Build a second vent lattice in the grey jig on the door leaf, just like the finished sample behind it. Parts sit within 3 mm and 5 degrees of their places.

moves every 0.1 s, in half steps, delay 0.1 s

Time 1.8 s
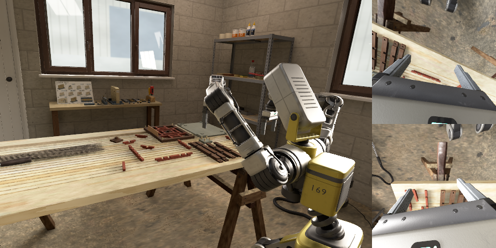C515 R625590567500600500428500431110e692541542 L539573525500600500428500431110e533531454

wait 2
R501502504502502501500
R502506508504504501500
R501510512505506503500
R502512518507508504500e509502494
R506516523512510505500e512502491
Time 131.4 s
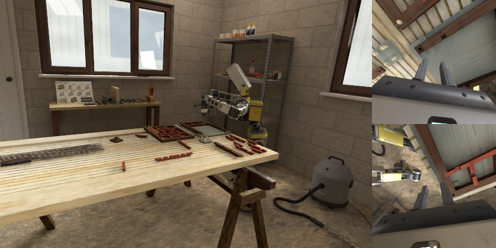C515 R572616776500600500404500472030e577571847 L544616701499600500523500597030e592579649

L500500500
B500500499
B499500494
B497500484
B495500473
B494500462
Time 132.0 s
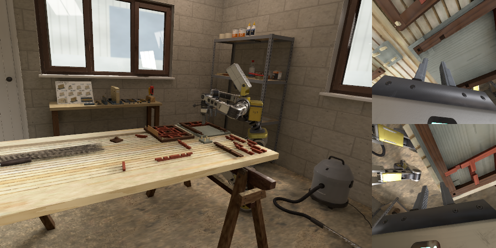C515 R572616777500600500403500474030e579571848 L543616702500600500525500597030e590579650

L499500502 B493500452
B491501443
B489501435
R502500501 B488501429
L500500502500502500500 B488501425
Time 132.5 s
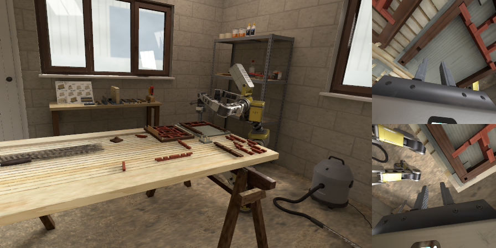C515 R580616790500600500400500493030e600571858 L536616722500600500543500590030e572579662

B488501423
B487501422
B487501422
B488501424
B489500428
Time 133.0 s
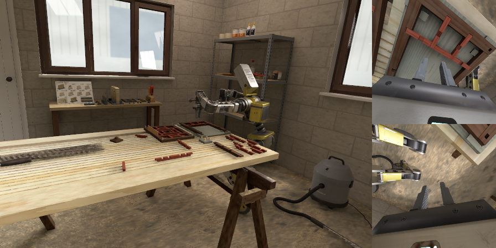C515 R595616806500600500402500522030e634571866 L534616754500600500568500574030e551579686

B489500433
B490501441
L500500498 B492501449
R498500499 B494500459
B495500469
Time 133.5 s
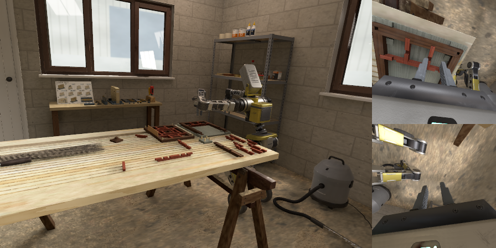C515 R611616815500600500410500544030e663571864 L539616779500600500583500555030e539579709

B497500480
L500500498 B498500491
L500500498500498500500 B496500499
B490500502
R500500498 B481500502
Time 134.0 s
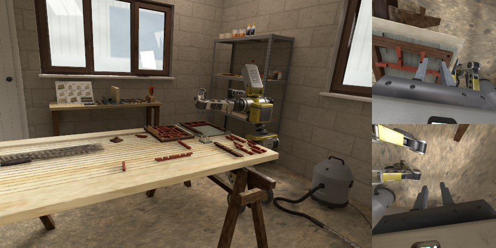C515 R616616817500600500413500550030e671571862 L542616785500600500587500550030e537579715

B473500502
B465500502
B458500503
B451500504
B446500504
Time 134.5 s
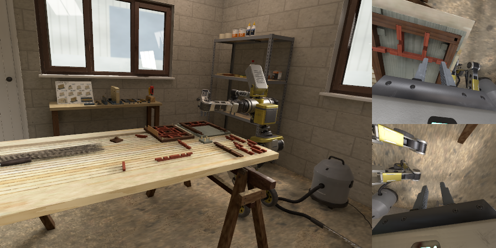C515 R623616803500600500413500549030e678571848 L549616771500600500586500551030e546579701

B441500504
B437499505
B433499506
B431500506
B429500505
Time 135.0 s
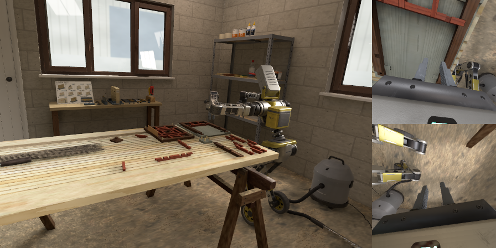C515 R641616771500600500412500548030e696571814 L568616737500600500585500553030e568579663

B429500505
B430499505
B431499505
B433500505
B437500505
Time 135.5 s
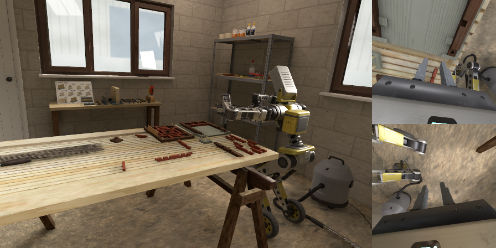C515 R658616741500600500411500546030e711571788 L586616706500600500584500554030e585579636

B442500505
B446500505
B452500504
B458500503
B466500502
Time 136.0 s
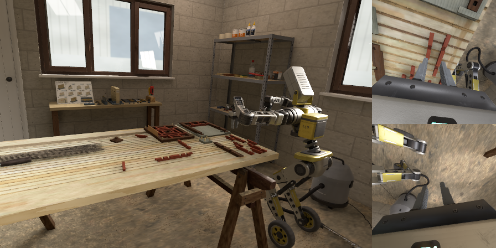C515 R674616713500600500410500544030e726571762 L603616677500600500583500556030e603579607

B473500502
B481500502
B489500501
hold
hold
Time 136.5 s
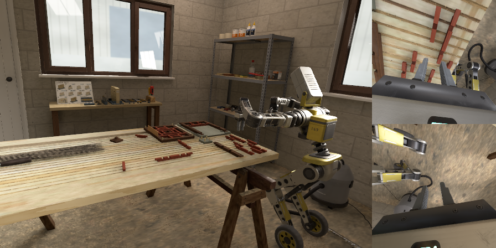C515 R681616702500600500410500544030e733571751 L610616665500600500582500557030e611579595

B500500500
B498500498
B494500494
B490500488
B485500483
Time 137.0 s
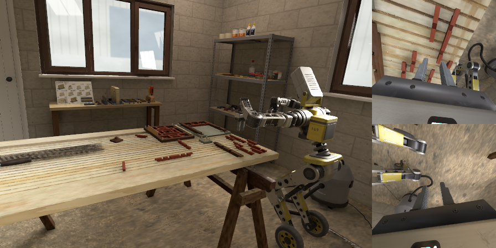C515 R682616702500600500410500544030e734571751 L610616666500600500583500556030e611579596

B481500478
B477501473
B473501467
L500500502 B469501462
B465501458
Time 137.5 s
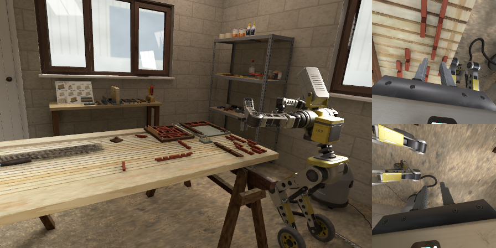C515 R693616697500600500415500552030e750571741 L618616667500600500588500548030e612579598

B462502454
R502500500 B458502449
B454502444
B451503440
B448503437
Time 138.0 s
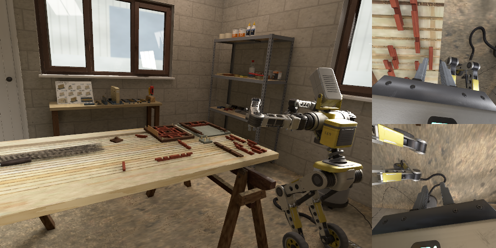C515 R714616684500600500426500567030e777571717 L635616669500600500595500531030e616579602

L500500500 B445503434
B443504430
B440504427
B438504424
B436505422
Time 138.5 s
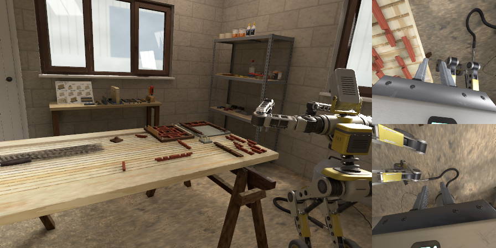C515 R738616661500600500445500584030e808571676 L658616666500600500600500506030e622579606

B434505420
B432505418
B431505416
L500500500 B431506415
R500500500 B430506414
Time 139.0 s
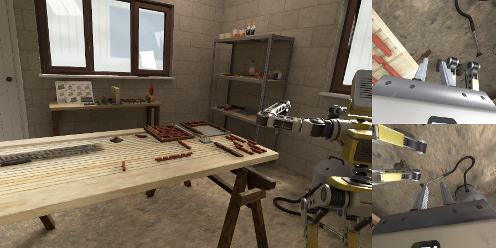C515 R758616626500600500473500596030e829571619 L683616655500600500597500476030e631579608

B429506414
L500500500 B429505413
B429505413
B430506414
B430506415
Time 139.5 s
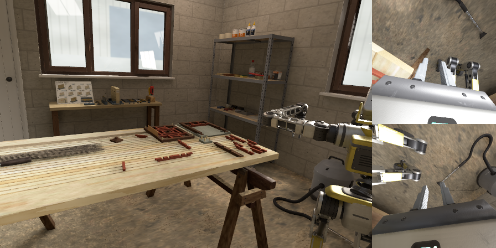C515 R766616583500600500506500600030e832571555 L705616636500600500584500446030e641579608

B431505416
B432505418
B434505420
B436505421
B438504423
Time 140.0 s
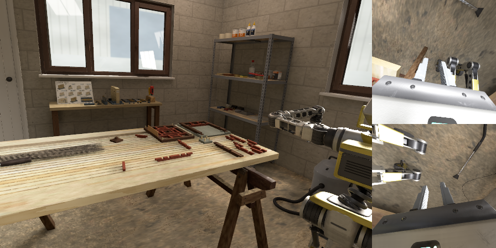C515 R761616542500600500536500593030e814571495 L719616611500600500563500422030e649579605

B440504426
B442504430
R500500502 B444504433
B447503436
B451502439
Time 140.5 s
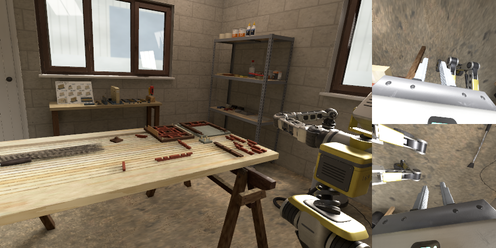C515 R746616509500600500560500580030e784571449 L724616587500600500540500408030e655579600

B454502444
B457502448
L499500502 B461502452
B465502457
R500500502 B469501462
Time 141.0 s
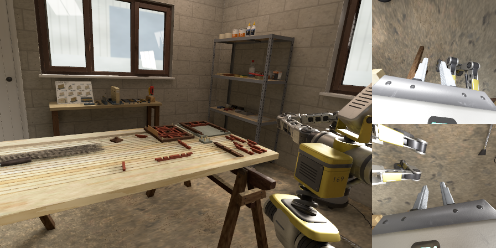C515 R729616488500600500576500565030e754571421 L723616568500600500519500402030e659579595

B472500467
L500500500 B476500471
B481501476
B485501482
L499502502 B490500487
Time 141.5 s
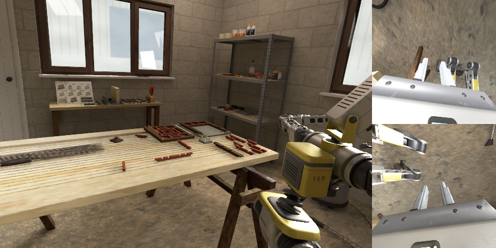C515 R717616477500600500583500556030e734571408 L721616558500600500508500400030e661579592

L498500500 B494500493
hold
hold
hold
hold
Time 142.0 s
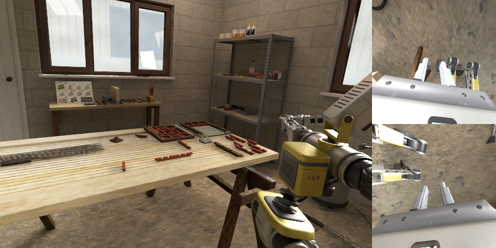C515 R715616476500600500584500554030e729571406 L721616556500600500505500400030e660579592

hold
B499500501
B496500504
B489500509
B481500516
B474499522
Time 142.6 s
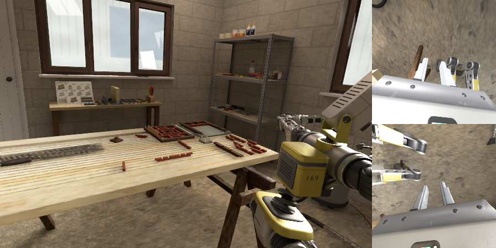C515 R711616477500600500583500555030e728571407 L716616557500600500507500400030e657579592

B468499528
L498500500 B461499533
B455499538
B450498543
B446497548
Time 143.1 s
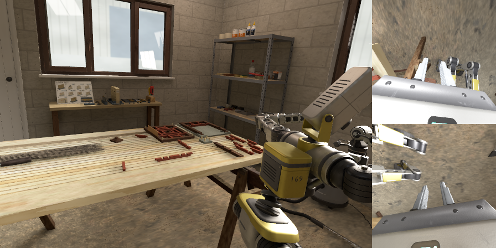C515 R689616483500600500576500565030e715571415 L683616564500600500519500402030e624579591

B441497552
R498500500 L498498500 B437497554
B434497557
B432496560
B430496562
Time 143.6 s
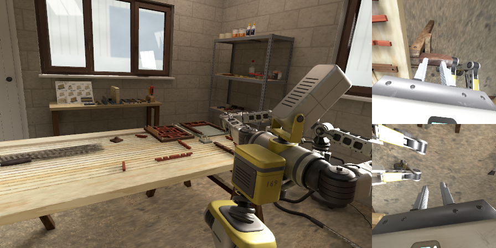C515 R646616488500600500559500581030e685571428 L622616565500600500541500409030e553579576

B428496562
B427496562
B428496562
B429496562
B431496561
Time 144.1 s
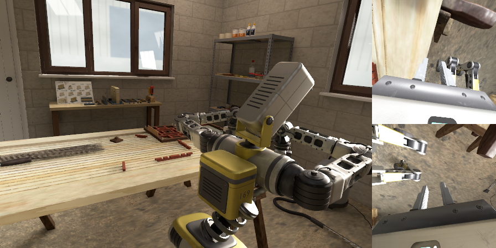C515 R605616483500600500541500591030e659571432 L566616553500600500559500419030e502579553

B433496559
B436496556
B439497552
B444498549
B449498545
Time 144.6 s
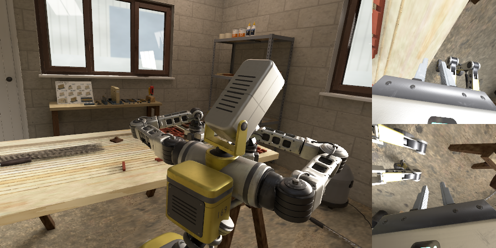C515 R567616469500600500521500598030e630571431 L514616530500600500575500434030e450579516

B454498540
B459499535
B465499530
L502502501 B472499525
R502500501 B479500519
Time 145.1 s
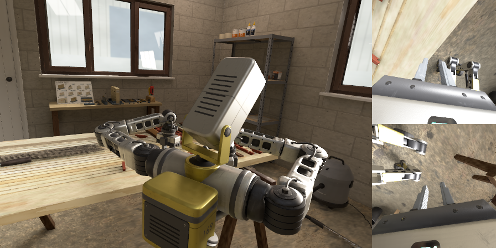C515 R544616456501600500507500600030e610571427 L483616509500600500583500445030e420579484

B486500512
B493500506
R502500500
hold
hold
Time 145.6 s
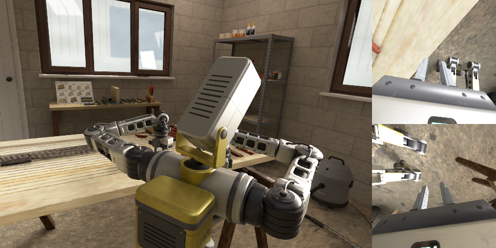C515 R540616453500600500504500600030e605571426 L477616504500600500585500447030e413579475

hold
B501500501
B507500507
B517500519
B529501532
B541502543
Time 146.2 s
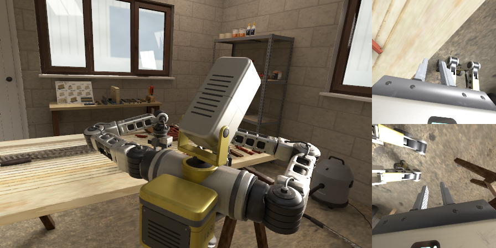C515 R539616458500600500500500600030e606571431 L475616507500600501587500450030e413579476

L498502500 B550502553
B557503561
R498500500 B561504567
B564504569
L498500500 B565504570
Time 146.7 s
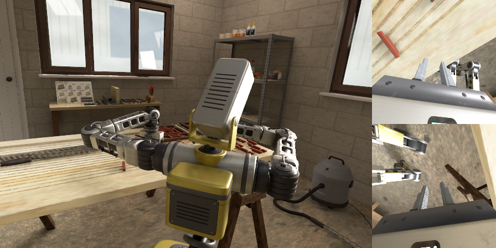C515 R535616490500600500478500598030e606571474 L462616523500600500596500471030e408579478

B564504568
B559504564
B553503558
B545502550
B536502539
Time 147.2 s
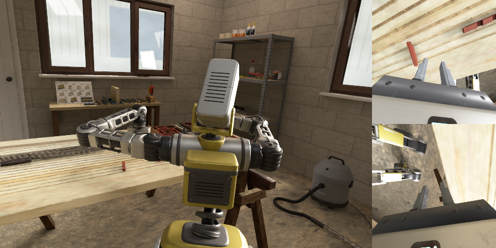C515 R523616523500600500456500590030e595571526 L443616537500600500600500494030e402579481

L502500500 B525501527
B513500514
R502500500 L502498501
L502498500
hold
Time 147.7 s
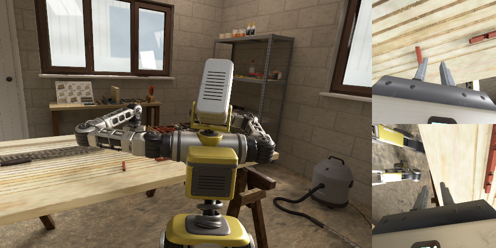C515 R518616531500600500450500586030e588571543 L438616540500600500600500501030e400579482

R500500500
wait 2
R488504517
R474506537
R460510555
R449514570
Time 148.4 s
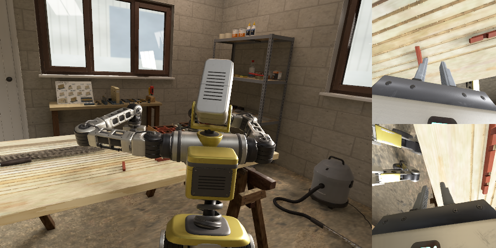C515 R515617535500600500450500586030e586572543 L438616540500600500600500501030e400579482

R445516579
R444516580
R444518580502498501500
R444520580
R447522577
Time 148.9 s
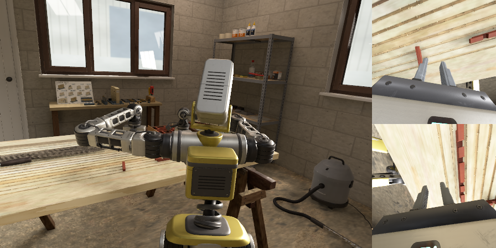C515 R501621555501600500449501586030e571574542 L438616540500600500600500501030e400579482

R450524572
R460522555
R474516537
R486508520
hold
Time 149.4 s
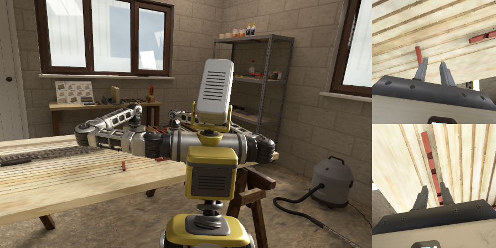C515 R489626571500600500449500586030e552576536 L438616540500600500600500501030e400579482

hold
hold
hold
R511522501
R520542505
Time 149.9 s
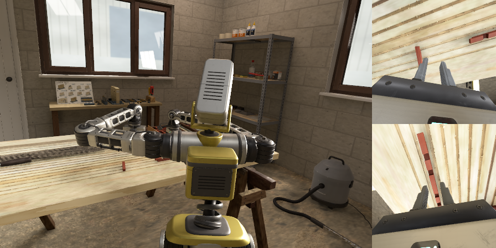C515 R489627572500600500449500586030e551576536 L438616540500600500600500501030e400579482

R516550506498500500500
R507544502
R500534500
R500524500
R500512500
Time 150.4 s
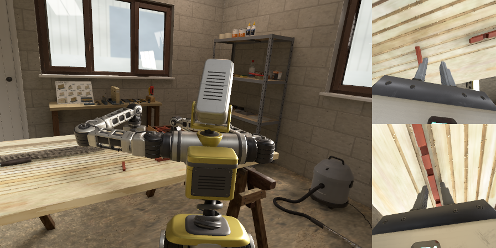C515 R491638573500600500449500586030e554582538 L438616540500600500600500501030e400579482

hold
hold
R500500500500500500470
hold
hold
hold
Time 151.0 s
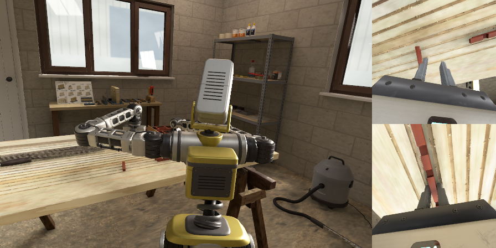C515 R491639573500600500449500586013e554583538 L438616540500600500600500501030e400579482

R500496500
R500476500 L491506496500494500500
R500454500500502500500 L482516492500488500500
R501444498500514500500 L468526485500480500500
R503446495500526500500 L456534482500474500500
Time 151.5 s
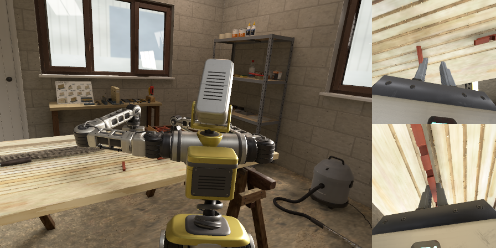C515 R491635573500600500449500586013e554581538 L436618539500600500600500505030e399579480

R508450492500532500500 L454536480500472500500
R511456487500536500500 L457532484500476500500
R516464482500536500500 L470522489500482500500
R519470477500536500500 L484512494500490500500
R522480474498532500500 L493506498500496500500
